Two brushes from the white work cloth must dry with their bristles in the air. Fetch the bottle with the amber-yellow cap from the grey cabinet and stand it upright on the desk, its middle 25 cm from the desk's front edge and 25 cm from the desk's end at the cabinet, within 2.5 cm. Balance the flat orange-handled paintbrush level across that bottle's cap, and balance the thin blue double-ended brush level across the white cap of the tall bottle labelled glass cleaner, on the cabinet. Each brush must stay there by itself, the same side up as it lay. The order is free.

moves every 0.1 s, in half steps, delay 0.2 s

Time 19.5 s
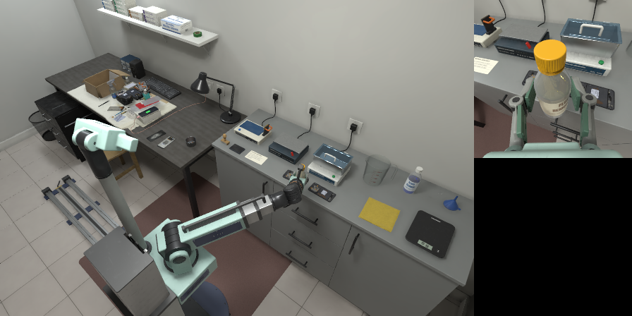C543 R571783515531540586594500466050e530765458

B499556500
B499551500
B500547500
B500542500
B499537500
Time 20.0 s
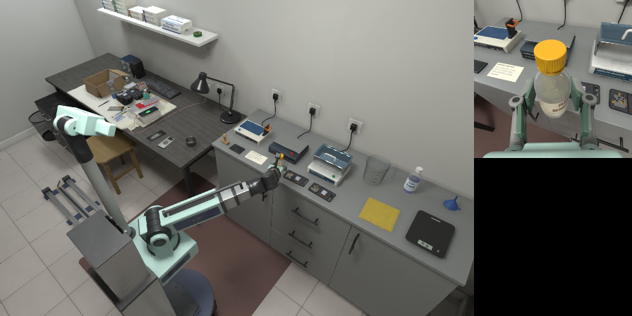C543 R549783533531540586594500466050e506765478

B499531500
B500526500
B500520500
B500515500
B500509500
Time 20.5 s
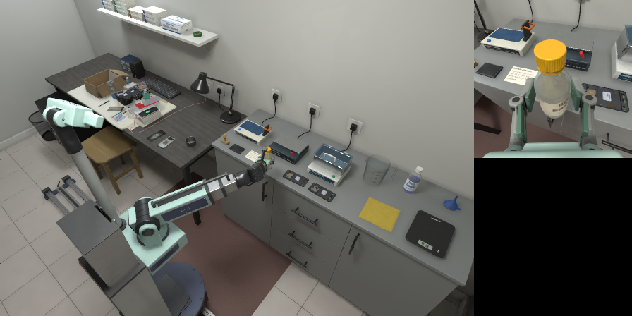C543 R532783546531540586594500466050e491765489

hold
B500503500
B500508500
B500515500
B500521500
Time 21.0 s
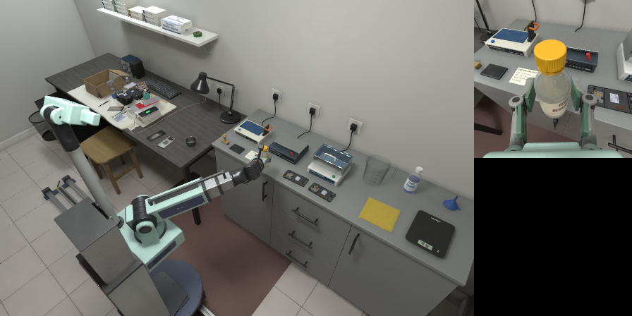C543 R529783549531540586594500466050e488765492

B499526500
B499531500
B500537500
B500542501
B499546501
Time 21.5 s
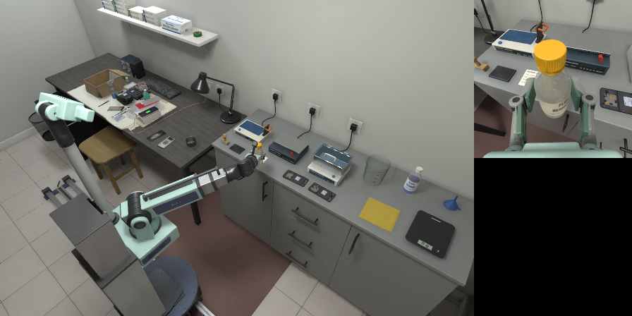C543 R520783556531539586594500466050e479765499

B499550501
B500555500
B500559500
B499563500
B499565501
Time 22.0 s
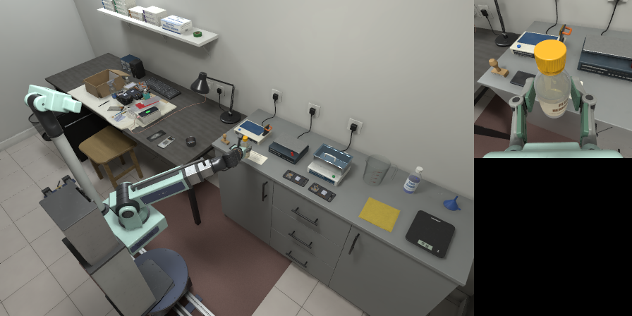C543 R500783573531540586594500466050e459765516

B500568501
B500570501
B499573500
B499574501
B500575501
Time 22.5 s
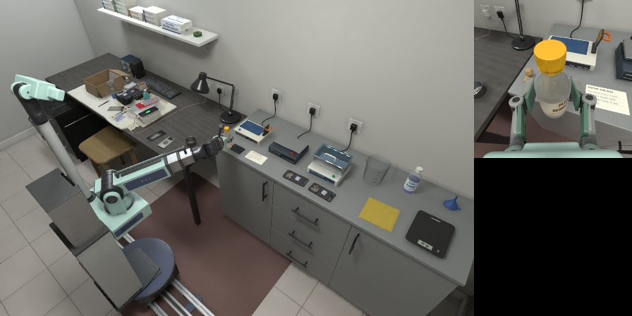C543 R473783596531540586594500466050e432765539

B500575501
B499576500
B499576500
B500575501
B500573501
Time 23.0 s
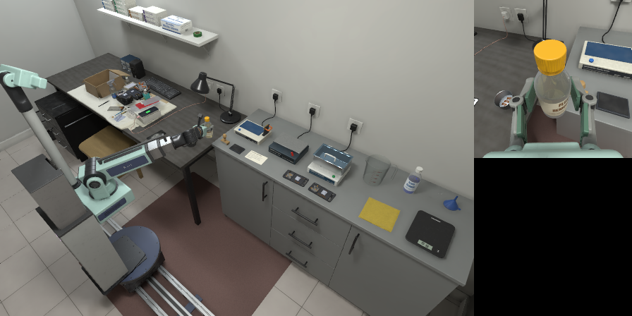C543 R441783621531540587594500467050e401765564

B500572501
B500570500
B500568501
B500564501
B500561501
